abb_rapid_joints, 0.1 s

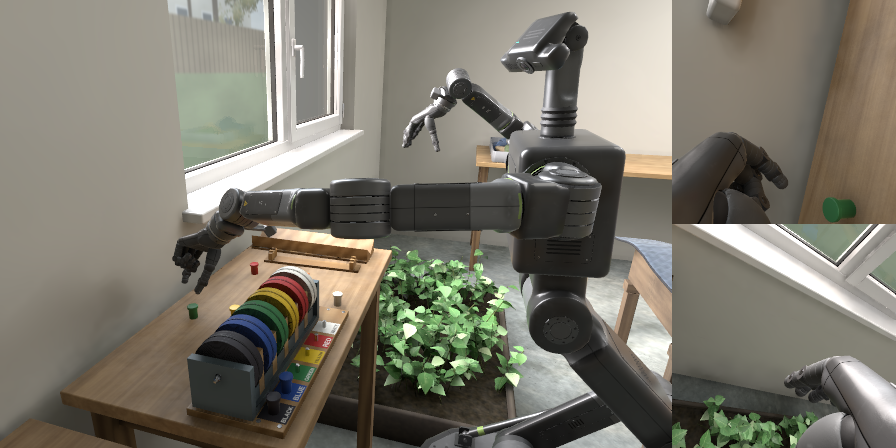R joints 116 98 -73 123 -100 99 -136, 332 -471 304, -1 0 -100, 91 -42 -1, 96, tips 15 -12 123, 21 106 124, 4 106 125, -13 107 122, -28 104 102. L joints 95 24 -106 53 70 -40 4, 739 228 87, 23 39 -89, -86 52 0, 30, tips 15 -16 125, 15 -78 126, 6 -43 74, -10 -40 66, -21 -39 60. Torso joints 255. Base. Camera 191 988 534, 26 -91 -33, -96 -28 1
T_ROB_R: MoveAbsJ [115.7,97.6,-72.9,122.7,-99.5,99.1,-135.8], vmax, fine, tool0;
T_ROB_R: g_MoveTo 96.0;
T_ROB_R: Set_thumb [14.9,-12.0,123.1];
T_ROB_R: Set_index [21.1,105.6,124.2];
T_ROB_R: Set_middle [4.0,106.3,125.3];
T_ROB_R: Set_ring [-12.5,106.7,121.6];
T_ROB_R: Set_little [-28.1,104.4,102.2];
T_ROB_L: MoveAbsJ [94.6,24.2,-106.0,52.8,70.4,-40.4,3.8], vmax, fine, tool0;
T_ROB_L: g_MoveTo 30.2;
T_ROB_L: Set_thumb [15.1,-15.5,124.5];
T_ROB_L: Set_index [15.3,-78.3,125.8];
T_ROB_L: Set_middle [6.5,-43.2,73.7];
T_ROB_L: Set_ring [-9.7,-40.2,66.2];
T_ROB_L: Set_little [-21.4,-38.7,59.6];
Set_torso [255.0];
Set_base [0.0,0.0,0.0];

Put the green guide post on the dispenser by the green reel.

T_ROB_R: MoveAbsJ [115.7,97.6,-72.8,122.8,-99.4,99.1,-135.7], vmax, fine, tool0;
T_ROB_L: MoveAbsJ [92.6,23.0,-106.2,50.5,68.9,-38.7,4.7], vmax, fine, tool0;
T_ROB_L: g_MoveTo 30.4;
T_ROB_L: Set_thumb [14.9,-15.5,124.6];
T_ROB_L: Set_middle [6.5,-43.2,73.8];
T_ROB_L: Set_ring [-9.7,-40.3,65.5];
T_ROB_L: Set_little [-21.2,-38.7,59.7];
Set_base [0.1,0.0,0.0];
